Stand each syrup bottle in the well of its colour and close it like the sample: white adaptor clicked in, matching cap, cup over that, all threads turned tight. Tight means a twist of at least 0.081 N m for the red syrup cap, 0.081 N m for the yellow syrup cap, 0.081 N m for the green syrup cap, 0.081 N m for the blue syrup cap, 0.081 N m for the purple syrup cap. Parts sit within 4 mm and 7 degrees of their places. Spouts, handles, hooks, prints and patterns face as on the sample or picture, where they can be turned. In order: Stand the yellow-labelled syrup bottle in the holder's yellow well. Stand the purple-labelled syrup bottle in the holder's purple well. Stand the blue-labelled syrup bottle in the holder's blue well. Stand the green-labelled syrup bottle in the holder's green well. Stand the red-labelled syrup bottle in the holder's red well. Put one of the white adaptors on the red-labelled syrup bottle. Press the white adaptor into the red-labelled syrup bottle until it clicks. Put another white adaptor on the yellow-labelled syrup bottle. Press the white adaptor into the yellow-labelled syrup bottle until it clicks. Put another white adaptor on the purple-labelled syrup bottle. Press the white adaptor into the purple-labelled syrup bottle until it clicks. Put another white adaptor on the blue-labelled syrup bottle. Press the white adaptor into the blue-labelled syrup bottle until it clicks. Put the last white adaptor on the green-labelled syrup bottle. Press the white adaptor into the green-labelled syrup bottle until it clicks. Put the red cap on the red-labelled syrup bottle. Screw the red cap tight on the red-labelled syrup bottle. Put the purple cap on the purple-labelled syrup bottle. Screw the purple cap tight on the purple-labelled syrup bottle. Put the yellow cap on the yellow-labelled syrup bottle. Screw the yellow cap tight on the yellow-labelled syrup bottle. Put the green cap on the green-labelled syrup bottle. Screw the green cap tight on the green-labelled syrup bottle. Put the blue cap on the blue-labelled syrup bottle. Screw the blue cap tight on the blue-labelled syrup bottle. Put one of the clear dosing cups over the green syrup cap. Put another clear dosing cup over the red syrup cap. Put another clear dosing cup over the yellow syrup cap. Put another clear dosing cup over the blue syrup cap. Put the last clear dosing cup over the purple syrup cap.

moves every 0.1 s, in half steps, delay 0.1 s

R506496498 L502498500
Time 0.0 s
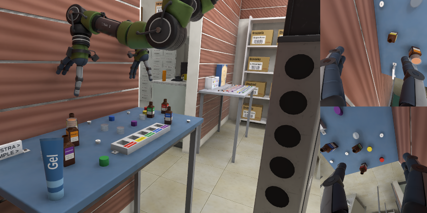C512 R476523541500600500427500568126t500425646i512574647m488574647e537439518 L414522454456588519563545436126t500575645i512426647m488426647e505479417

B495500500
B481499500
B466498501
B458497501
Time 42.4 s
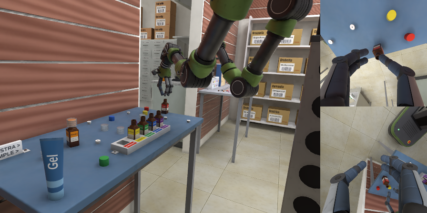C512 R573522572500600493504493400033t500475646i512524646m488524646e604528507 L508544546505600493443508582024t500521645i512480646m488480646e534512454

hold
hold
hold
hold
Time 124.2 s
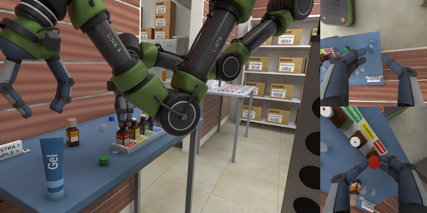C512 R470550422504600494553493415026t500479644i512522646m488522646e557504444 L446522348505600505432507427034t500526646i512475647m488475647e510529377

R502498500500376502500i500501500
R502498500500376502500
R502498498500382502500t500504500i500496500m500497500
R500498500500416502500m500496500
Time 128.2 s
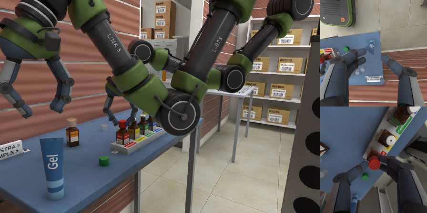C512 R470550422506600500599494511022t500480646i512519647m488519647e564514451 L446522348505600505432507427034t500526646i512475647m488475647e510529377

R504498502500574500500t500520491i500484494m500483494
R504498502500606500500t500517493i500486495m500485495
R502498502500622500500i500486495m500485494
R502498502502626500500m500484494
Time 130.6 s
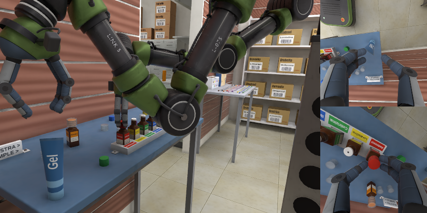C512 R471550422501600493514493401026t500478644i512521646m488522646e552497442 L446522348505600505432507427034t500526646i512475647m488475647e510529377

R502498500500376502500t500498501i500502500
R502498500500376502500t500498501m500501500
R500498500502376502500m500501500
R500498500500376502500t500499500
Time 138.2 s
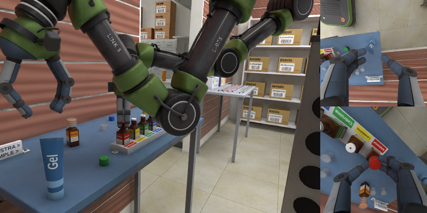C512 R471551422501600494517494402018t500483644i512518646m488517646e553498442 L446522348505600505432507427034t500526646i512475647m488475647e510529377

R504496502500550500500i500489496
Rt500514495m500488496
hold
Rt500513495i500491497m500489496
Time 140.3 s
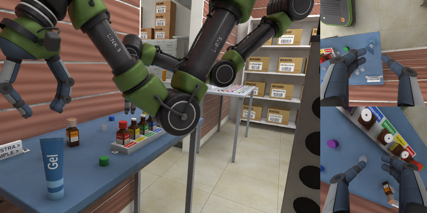C512 R471548456502600494530493405034t500474646i512525646m488525646e558509458 L446522348505600505432507427034t500526646i512475647m488475647e510529377

R504534629500464500500
R505538623500462500500
R504542609502462502500
R503546589502462502500
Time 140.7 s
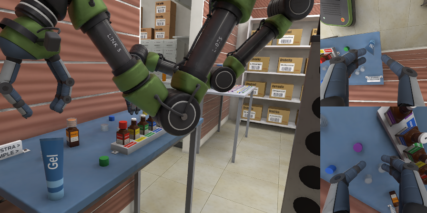C512 R472553475503600494547493412034t500474646i512525646m488525646e563516468 L446522348505600505432507427034t500526646i512475647m488475647e510529377

R505546563502468502500
R503540536500478502500
R505528516500488500500
R502514504500494500500
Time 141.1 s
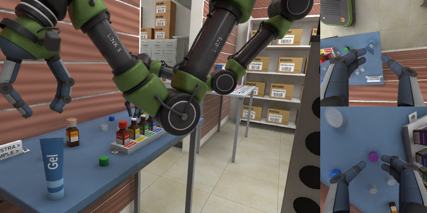C512 R472562488504600495565494424034t500474646i512525646m488525646e567519474 L446522348505600505432507427034t500526646i512475647m488475647e510529377

R502504502
hold
hold
hold
R502510498
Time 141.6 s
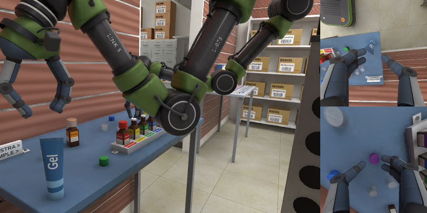C512 R472563489504600495566494425034t500474646i512525646m488525646e567519474 L446522348505600505432507427034t500526646i512475647m488475647e510529377

R502524498
R504532498
R504530498t500505499i500497500m500497500
R502522500t500506499i500496500m500496500
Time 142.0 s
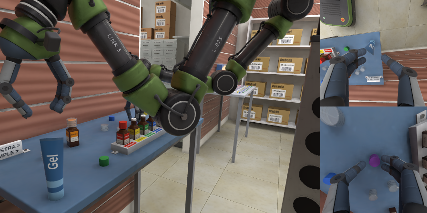C512 R472567488504600495566494425034t500474646i512525646m488525646e567520474 L446522348505600505432507427034t500526646i512475647m488475647e510529377

R502514500t500506500
R502506500t500505500i500496500m500496500
Ri500496500m500496500
Ri500496500m500496500
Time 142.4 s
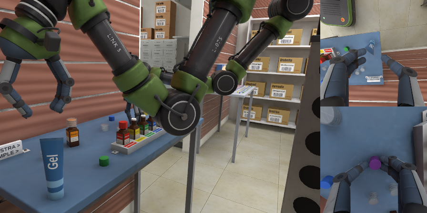C512 R472570488504600495566494425023t500480645i512521646m488521646e568520474 L446522348505600505432507427034t500526646i512475647m488475647e510529377

Rt500505498i500497499m500497499
Rt500516493i500489496m500490496
R504496500t500525488i500483493m500483493
R506484498500496500500t500522490m500484494
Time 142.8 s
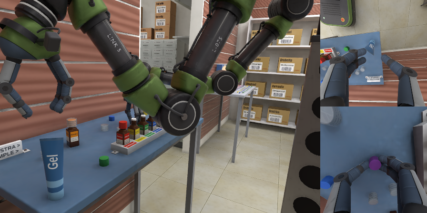C512 R472570488504600495566494425019t500483645i512519646m488518646e568520474 L446522348505600505432507427034t500526646i512475647m488475647e510529377

R512466495500492500500i500483494m500483494
R527446486500482500500i500482493
R544432477500474500500t500519492
R563420469500468502500i500483494m500484494
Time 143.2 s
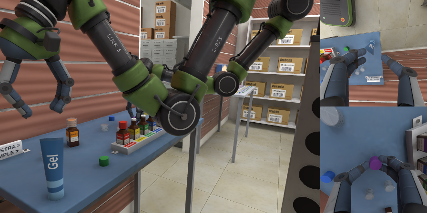C512 R475564487504600496570494429017t500485644i512519646m488518646e569521474 L445522348505600505432507427034t500526646i512475647m488475647e510529377

R573414463500464500500
R579412460500464500500
R579416460500464500500t500518492i500484494m500485494
R575428462500464500500t500517492
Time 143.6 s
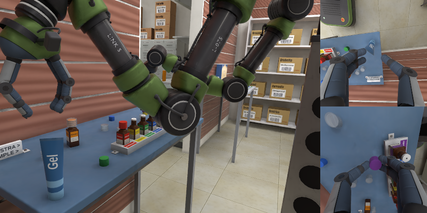C512 R486550481504600497584495445017t500485644i512519646m488518646e578526472 L446522348505600505432507427034t500526646i512475647m488475647e510529377

R569444465500462498500t500517493
R558470470500462498500m500486495
R546494477500466498500
R531514486498474498500
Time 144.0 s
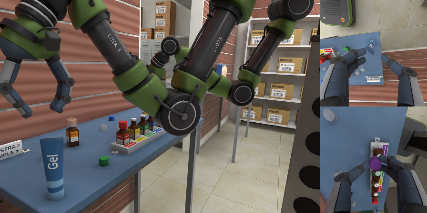C512 R497541475505600498594495465017t500484644i512519646m488518646e584530471 L446522348505600505432507427034t500526646i512475647m488475647e510529377

R517522493498482500500
R508518499
hold
R502502500
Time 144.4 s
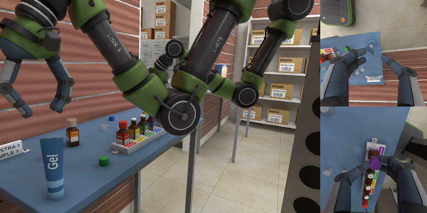C512 R500544474505600498597495475017t500484644i512519646m488518646e589532471 L446522348505600505432507427034t500526646i512475647m488475647e510529377

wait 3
R502500500 L504500500
Re502492500 Le506494502
Re506486500 Le512488505
R504500500e510478499 Le517482507
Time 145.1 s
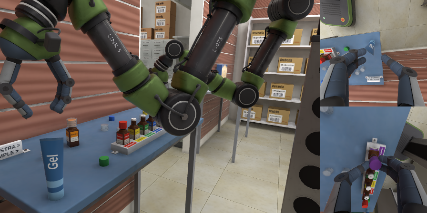C512 R500545474505600498597494475017t500484644i512519646m488518646e589531471 L446522348505600505432507427034t500526646i512475647m488475647e510529377

Re514474499 Le521478508
Re516468499 Le525474510
Re516462499 L502500500e527468510
Re518458499 Le531464512
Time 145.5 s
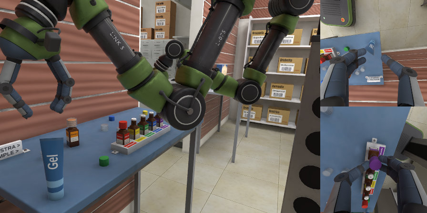C512 R500545474505600498597494475017t500484644i512519646m488518646e591527471 L446522348505600505432507427034t500526646i512475647m488475647e514525379

Re518456499 Le531462512
Re518454499 Le531460512
Rt500516493e516454499 Le529460510
Re516454499 Le529458510
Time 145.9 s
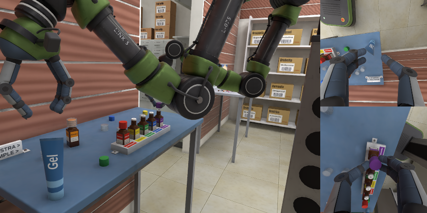C512 R500545474505600498597494475017t500484644i512519646m488518646e595520472 L446522348505600505432507427034t500526646i512475647m488475647e519519380

Re514452499 Le527458510
Re512454499 Le525458510
Re510458499 L502496500e521462508
Re508464501 Le517466507
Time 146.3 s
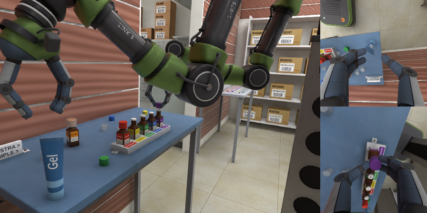C512 R500545474506600498597494475017t500484644i512519646m488518646e597512472 L446523348505600505432507427034t500526646i512475647m488475647e524512382

R502496500e506470500 Le514472505
Re504476500 Le512478505
hold
hold
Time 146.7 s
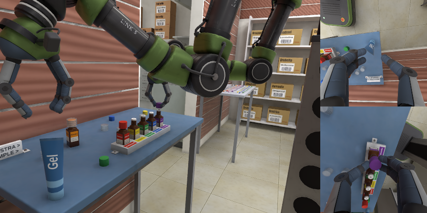C512 R500545474505600498597494475017t500484644i512519646m488518646e599506472 L445522348505600505432507427034t500526646i512475647m488475647e527507383

L504496500
hold
hold
hold
R502504498
